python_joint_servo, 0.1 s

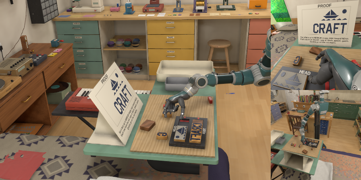R joints -25 27 35 101 49 -43 37, 404 -480 930, 49 39 -78, 60 -80 -2, 41, tips 15 8 124, 15 85 125, 6 44 74, -10 40 66, -22 40 59. Torso joints 852. Base. Camera 1283 646 1762, -46 -78 -43, -84 54 -6
arm.servo_j([-0.440, 0.478, 0.614, 1.764, 0.853, -0.758, 0.647])
arm.gripper.move(0.041)
arm.move_thumb(0.015, 0.008, 0.124)
arm.move_index(0.015, 0.085, 0.125)
arm.move_middle(0.006, 0.044, 0.074)
arm.move_ring(-0.010, 0.040, 0.066)
arm.move_little(-0.022, 0.040, 0.059)
torso.move(0.852)
base.move(0.000, 0.000, 0.000)

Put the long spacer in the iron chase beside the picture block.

arm.servo_j([-0.257, 0.528, 0.555, 1.635, 0.693, -0.819, 0.740])
arm.move_thumb(0.015, 0.009, 0.124)
arm.move_index(0.015, 0.084, 0.125)
arm.move_little(-0.021, 0.039, 0.060)
